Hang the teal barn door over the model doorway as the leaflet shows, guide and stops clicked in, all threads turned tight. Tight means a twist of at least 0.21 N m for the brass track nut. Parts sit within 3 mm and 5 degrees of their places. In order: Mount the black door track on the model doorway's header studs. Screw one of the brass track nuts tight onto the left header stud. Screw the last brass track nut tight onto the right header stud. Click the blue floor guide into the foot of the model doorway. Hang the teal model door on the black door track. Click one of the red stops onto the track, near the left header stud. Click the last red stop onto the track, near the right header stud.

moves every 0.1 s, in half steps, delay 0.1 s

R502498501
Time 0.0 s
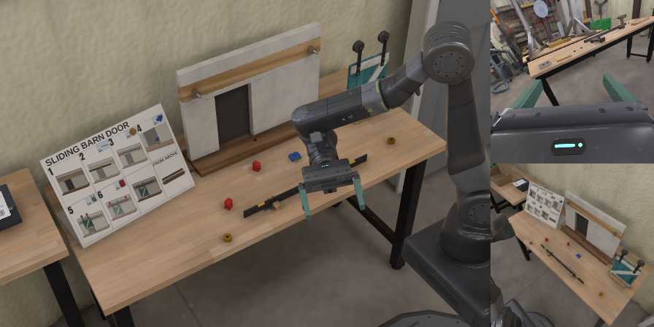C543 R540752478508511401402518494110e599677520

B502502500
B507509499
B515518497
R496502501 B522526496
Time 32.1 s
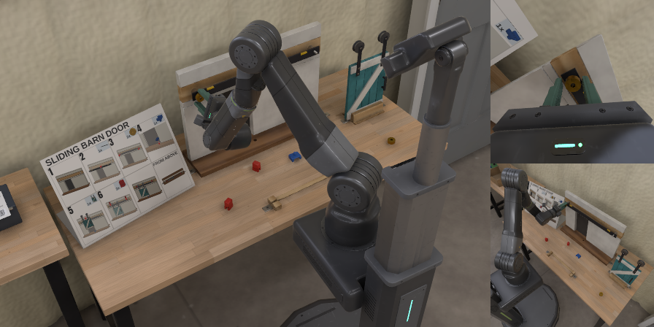C543 R451785637449500586524404515036e498696562

R502498499559500402500
R504498499559500400500
R504498499559500400500
R501498498559500402500
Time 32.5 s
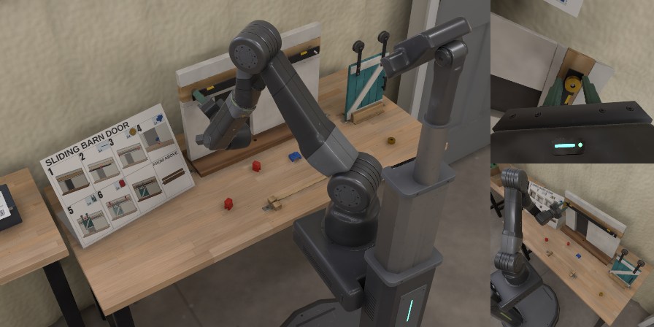C543 R451785637449500586451418471036e498696562

R501498498559500402500
R502498499559500400500
R504498499559500400500
R504498499559500402500
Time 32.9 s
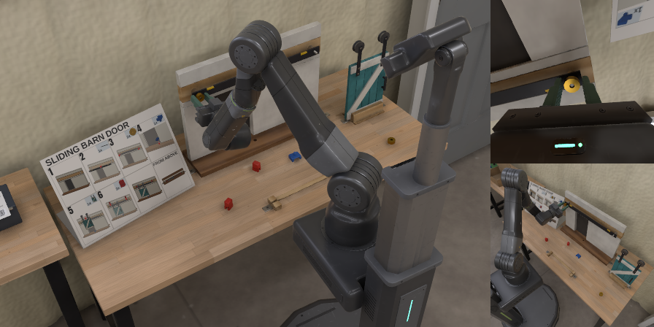C543 R451785637449500586414493449036e498696562

R502498499559500402500
R502498499559500400500
R502498499559500400500
R504498499559500402500
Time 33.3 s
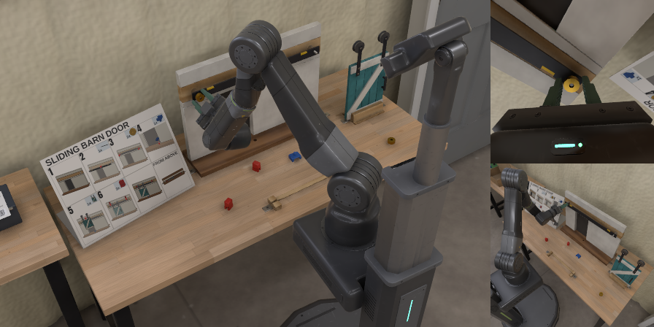C543 R451785637449500586441573465036e498696562

R504498499559500402500
R502498499559500400500
R502498499559500400500
R501498498558498404484
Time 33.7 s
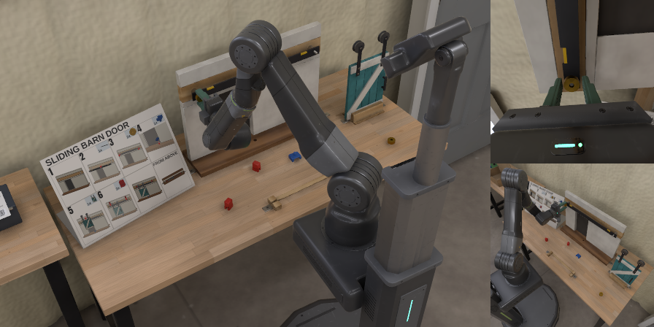C543 R451785637449501586512599507036e498696562

R503498497539498436500
R504498499516500475500
hold
hold
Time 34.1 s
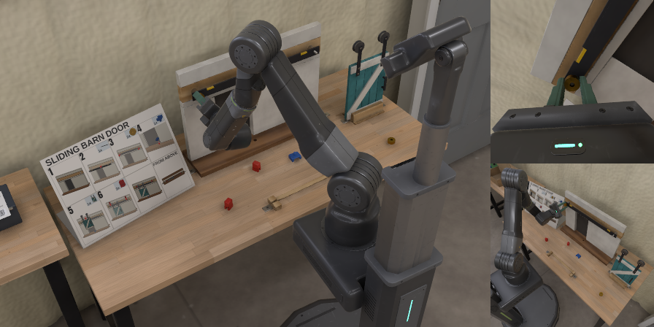C543 R451785637448500586548583529027e498696562

R502498499499500502492
hold
R502498499500500500500
hold
R504498499499500502500
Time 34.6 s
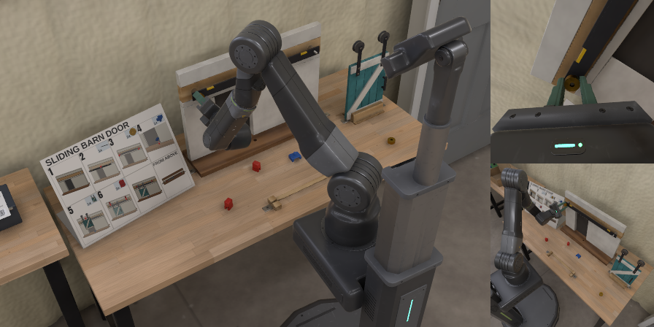C543 R451785637449500586548583528026e498696562

R504498499481500532500
R502498499460500568500
R502500499448500588500
R504500499445500591500
